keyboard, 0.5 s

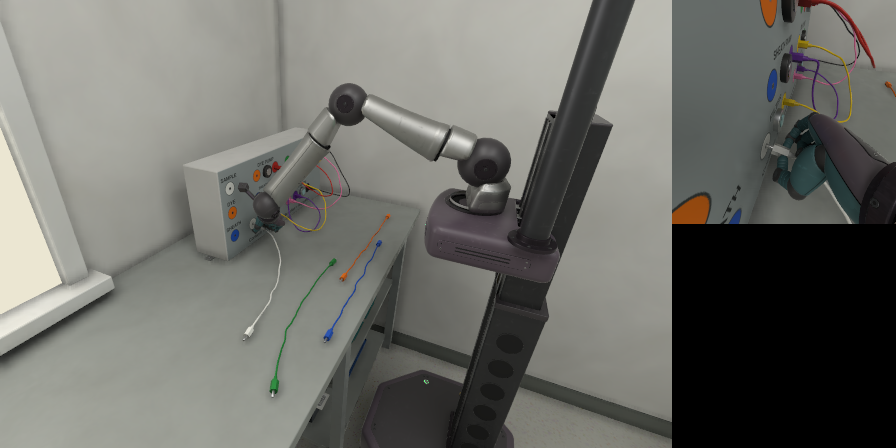R -240 559 1038, -49 84 25, 45 0 89, 2, tips 18 34 106, 19 58 107, 6 45 62, -10 44 55, -23 42 50. Base. Camera 1455, 2 45 89, 100 -4 0

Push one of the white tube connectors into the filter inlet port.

> a7 r7 s1 x2 thumb 1 10 -8 index 1 -8 -7 middle 0 -1 1 ring 0 -1 1
